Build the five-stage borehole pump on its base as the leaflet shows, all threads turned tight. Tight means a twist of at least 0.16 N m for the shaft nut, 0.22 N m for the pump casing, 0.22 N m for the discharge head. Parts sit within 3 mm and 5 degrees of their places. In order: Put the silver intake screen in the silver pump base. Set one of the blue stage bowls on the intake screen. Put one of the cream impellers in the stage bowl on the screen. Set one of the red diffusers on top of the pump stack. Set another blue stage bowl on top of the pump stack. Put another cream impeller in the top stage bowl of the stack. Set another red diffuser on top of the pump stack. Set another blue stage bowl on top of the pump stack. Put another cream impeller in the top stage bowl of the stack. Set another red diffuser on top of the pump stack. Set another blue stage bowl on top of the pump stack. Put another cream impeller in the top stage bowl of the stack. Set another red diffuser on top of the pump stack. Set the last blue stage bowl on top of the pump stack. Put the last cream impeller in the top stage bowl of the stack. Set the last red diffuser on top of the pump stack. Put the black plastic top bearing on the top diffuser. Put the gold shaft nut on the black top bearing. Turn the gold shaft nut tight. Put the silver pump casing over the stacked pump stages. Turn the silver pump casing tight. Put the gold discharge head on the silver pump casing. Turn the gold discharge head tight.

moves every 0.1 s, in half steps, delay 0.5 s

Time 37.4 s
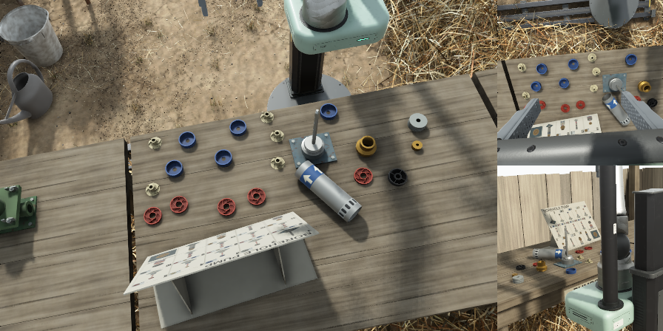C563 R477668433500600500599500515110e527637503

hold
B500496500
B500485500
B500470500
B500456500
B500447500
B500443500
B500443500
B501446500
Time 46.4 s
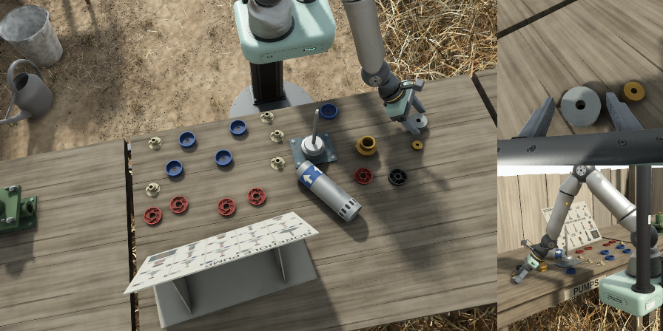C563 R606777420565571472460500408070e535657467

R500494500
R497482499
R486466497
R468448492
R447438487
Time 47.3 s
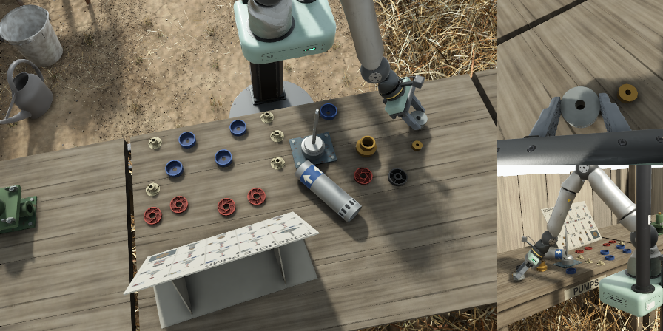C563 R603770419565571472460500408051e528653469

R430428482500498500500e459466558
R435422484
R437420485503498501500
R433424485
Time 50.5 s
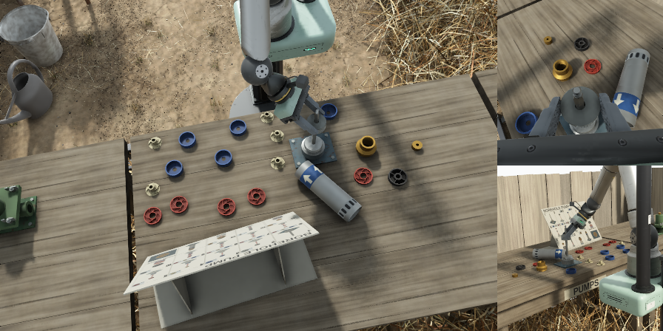C563 R527748402566571474464500407051e490641480

R500520500
R500508500
hold
hold
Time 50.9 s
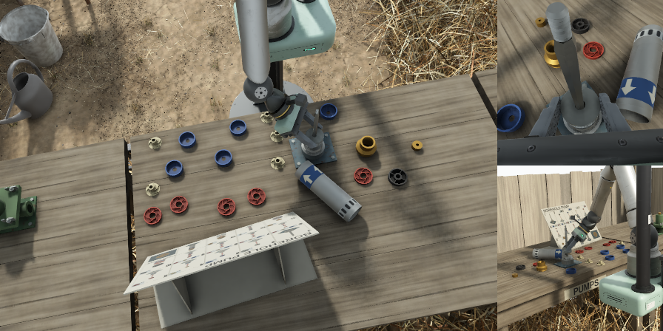C563 R527763402566571474464500407051e487647469

R500500500500500500519
hold
hold
hold
R494498502
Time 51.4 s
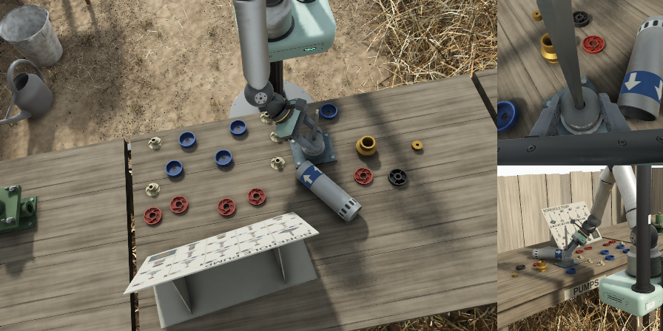C563 R527766402566571474463500407051e486649467

R483496507
R471490519500498500500
R458480535500494500500
R462474555500486500500
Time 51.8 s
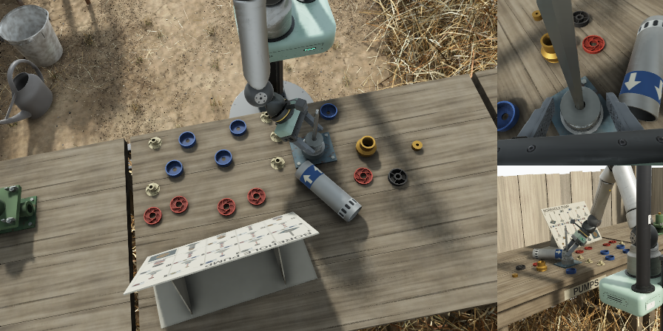C563 R527766402566571474463500407070e486649467

R482472570500478500500
R513476577500472500500
R540486581500470500500
R562504576502468499500
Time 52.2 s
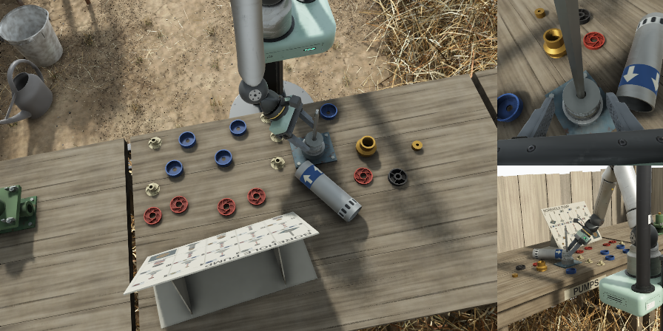C563 R521764406566571475465500406070e485646471

R576522563502468499500
R576538546500472500500
R567546535500474500500
R546542522500480500500
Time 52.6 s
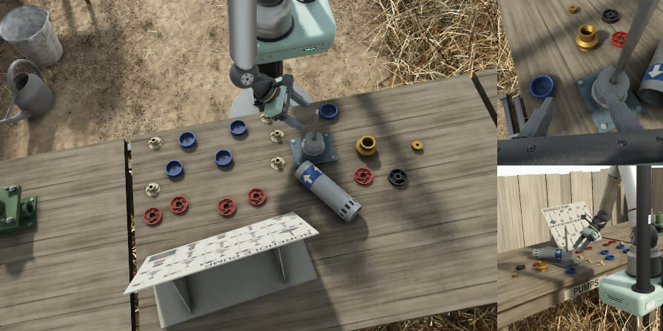C563 R522759423570571488484499401070e487642479

R526534511500488500500
R510520504e493514479
R503508501e492506492
Re497502499
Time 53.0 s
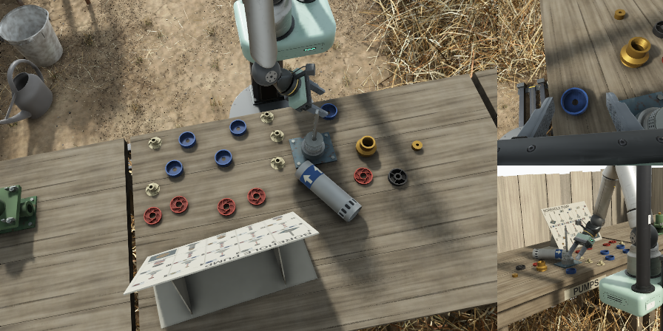C563 R538766434571571504506500400070e490644473

hold
hold
hold
R500518500
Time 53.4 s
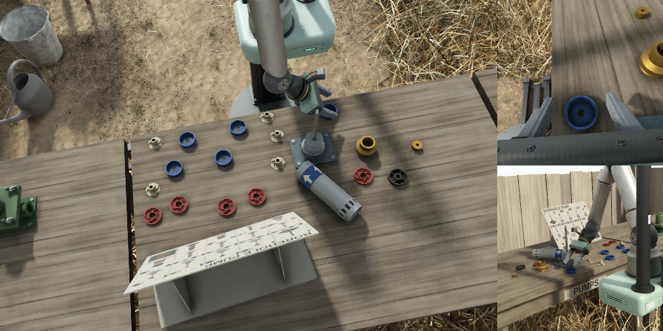C563 R542771435570571508511500401070e490647468

R498536501
R498536501
R500526500
R500514500
hold
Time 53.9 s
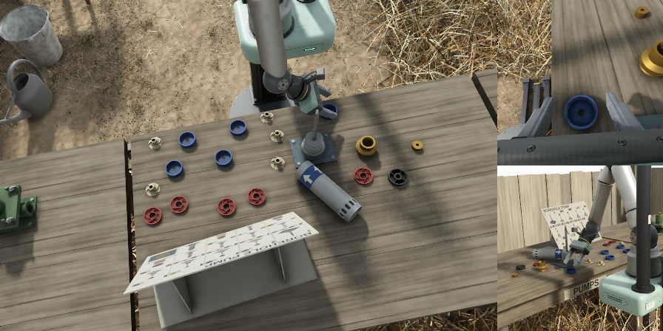C563 R542772435570571508511500401070e489648467

hold
R500500500
R500500500500500500464
hold
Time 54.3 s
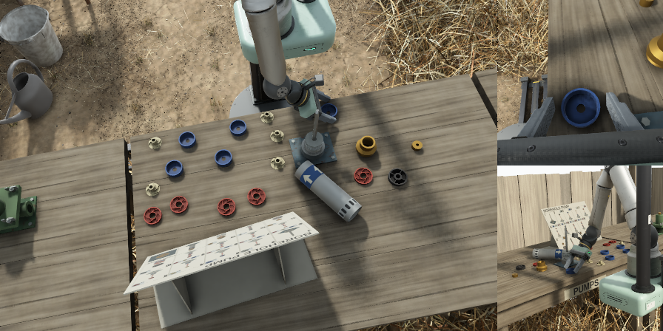C563 R542778436570571508511500401070e488652462

hold
hold
hold
R500490500
R499476498
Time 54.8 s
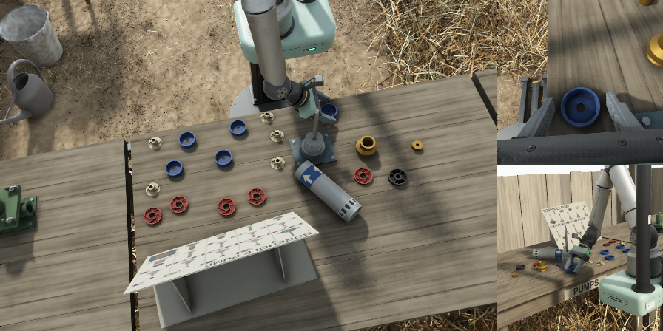C563 R542778436570571508511500401049e488652462

R498456496500504500500
R496436491500508500500
R493420483500512500500
R490410476500518500500
R488408470502522499500
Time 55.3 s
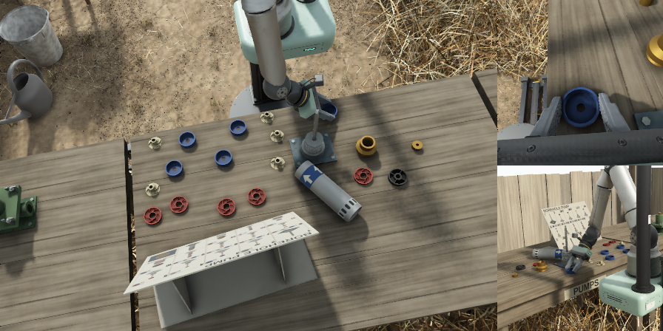C563 R542777435570571508511500401049e488651464

R488408466502522499500
R487408464500522500500
R485410465500522500500
R483412459500520500500
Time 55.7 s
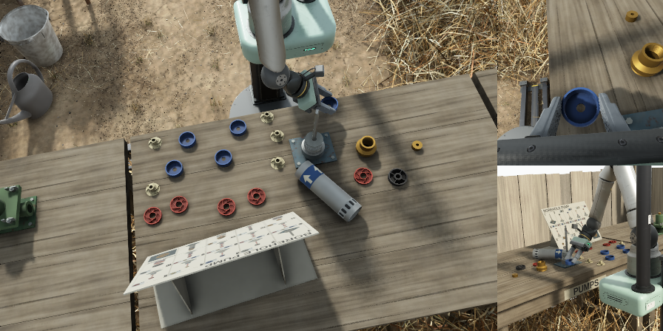C563 R540762433571571502503500400049e492641480

R482416451499520498500
R477426445499520498500
R471440436500520500500
R469466431500516500500
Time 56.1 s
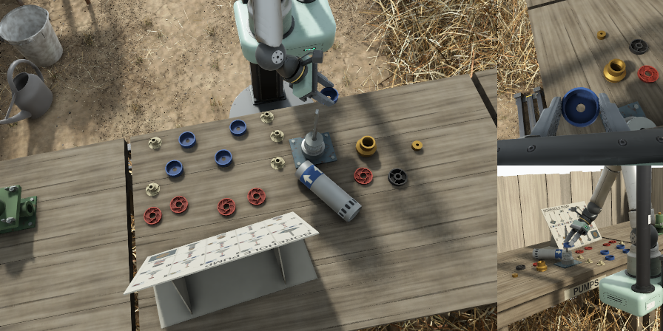C563 R537741425570571490486500401049e495635496

R469490437500512500500
R477506455498508501500
R487510475498504501500
R496508491
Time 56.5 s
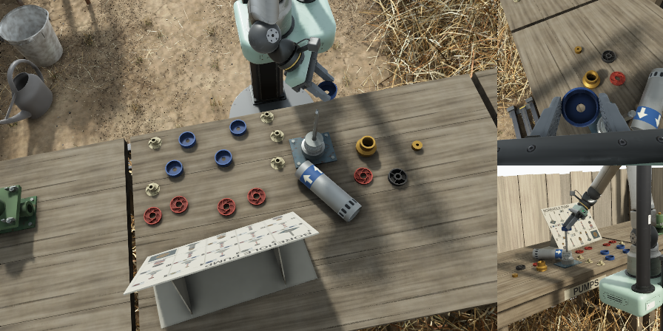C563 R533724414568571480471500404049e496634502

hold
hold
hold
R500510500
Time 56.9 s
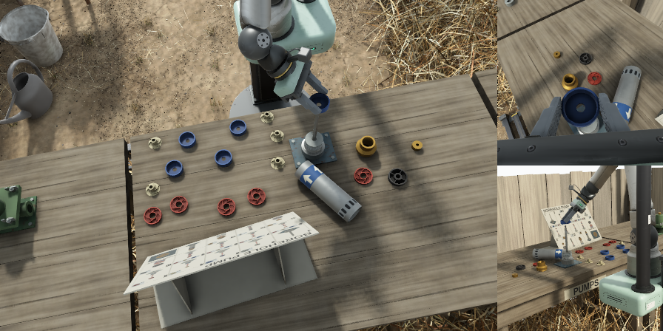C563 R527722403566571475464500407049e494635495

R500520500
R500526500
R501528502
R500534500
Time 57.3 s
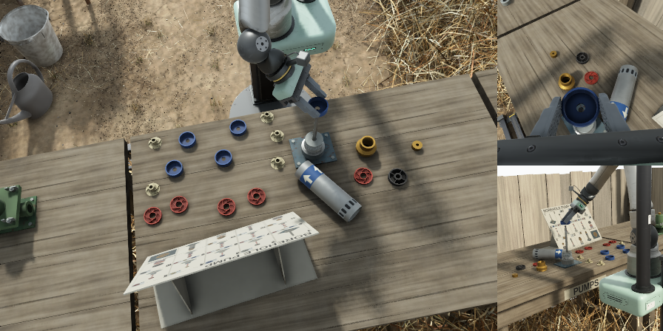C563 R527723402566571474463500407049e494635495

R500542500
R500562500
R500578500
R499588498
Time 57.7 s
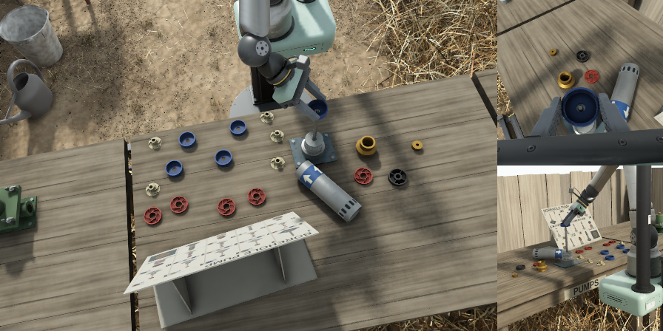C563 R527727402566571474464500407049e493636492

R498590501
R498578501
R500560500
R500538500
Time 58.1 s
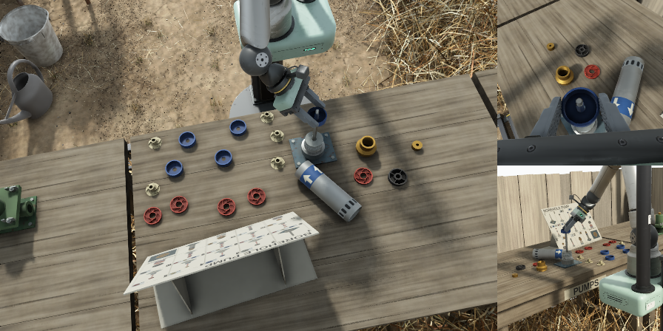C563 R527739402566571474464500407049e491639484

R500524500
R500510500
hold
hold
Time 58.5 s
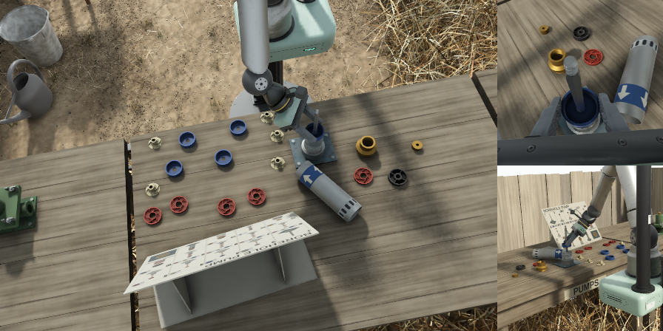C563 R527756402566571475464500407049e488645473

R500502500500500500520
hold
hold
hold
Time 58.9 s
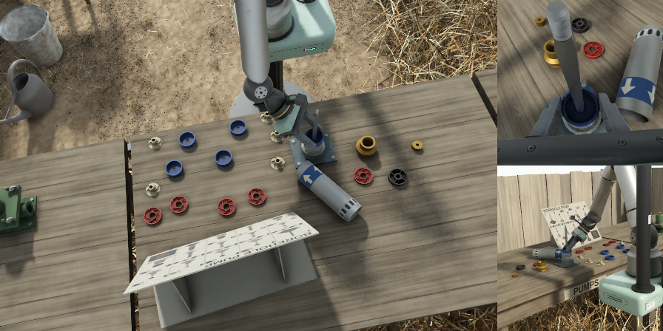C563 R527761402566571474464500407049e487646471

R494498502
R483494507
R463492509
R438494508
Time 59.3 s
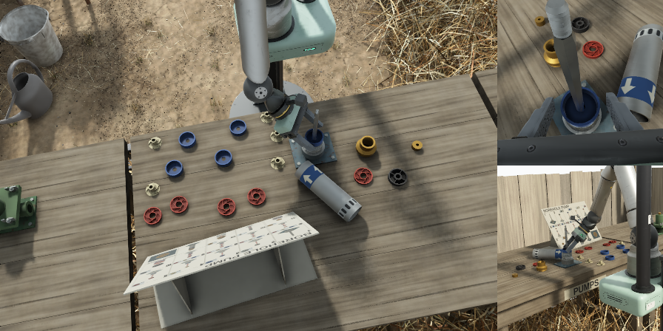C563 R527761402566571474464500407069e487646471

R422500496500500500471e467508499
R419512473
R426526457500498500500
R441536451500496500500
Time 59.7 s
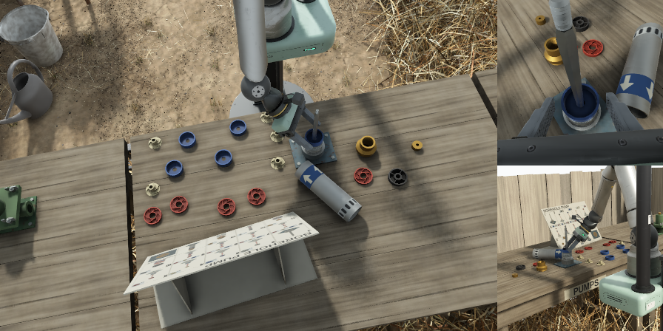C563 R523760403566571474464500407069e486646472

R460536461500496500500
R480532478
R492520492
hold
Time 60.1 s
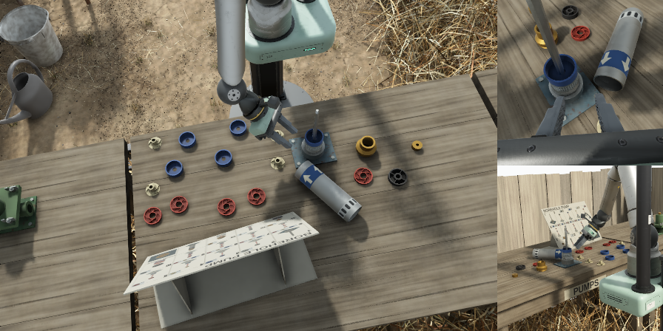C563 R506763399566571475464500407040e478650468

R500502500
hold
R500500500
R501508497500508500500
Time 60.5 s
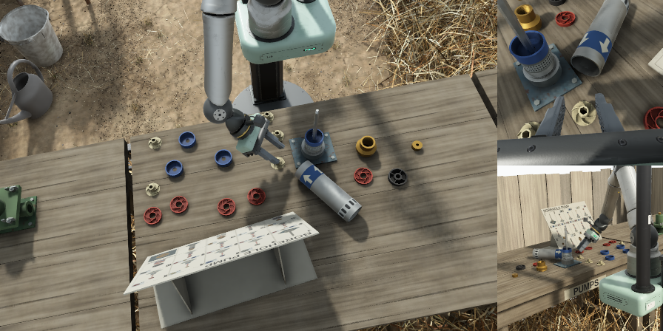C563 R500769393567571476466500406040e474656461

R502526495500522500500
R500536496500524500500
R500532500500514500500
R501522502
hold
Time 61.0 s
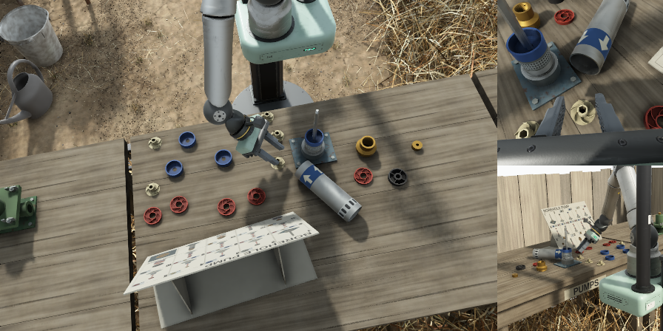C563 R500770393566571475465500406040e474656461

hold
hold
R499500498500500500460
hold
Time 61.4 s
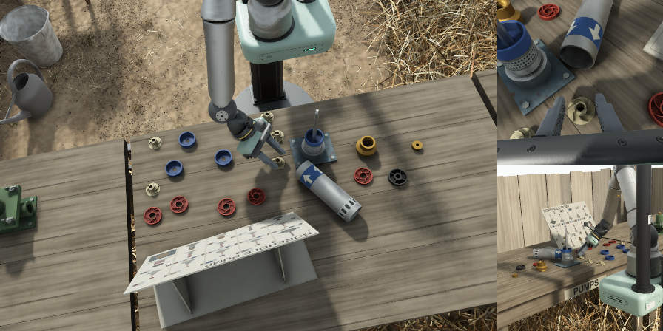C563 R500776393563571467453500412040e472658459

R500500500
hold
R500494500
R500482500
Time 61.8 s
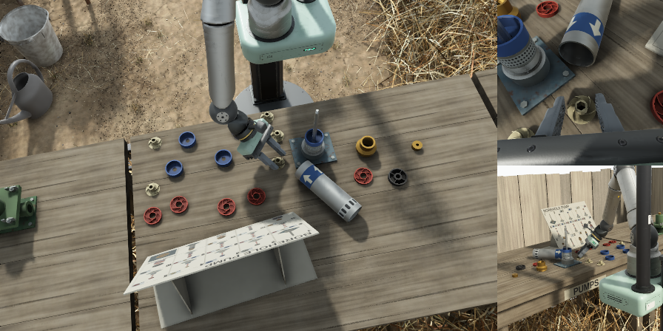C563 R500777392563571467453500412032e472658459

R503460501
R504434500
R510412502500498500500
R517400504500496500500
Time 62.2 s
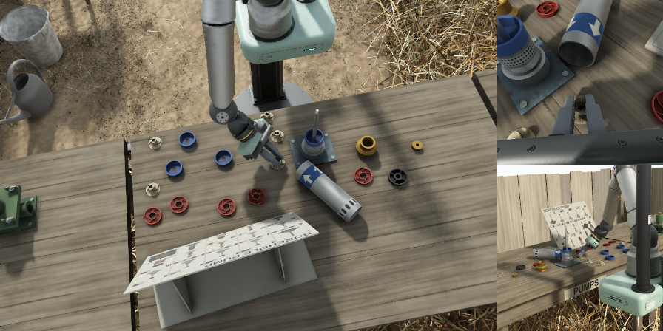C563 R500776392563571467453500412014e472658459

R524396505500496500500
R530398505502494499500
R533398506502494499500
R534398509500494500500
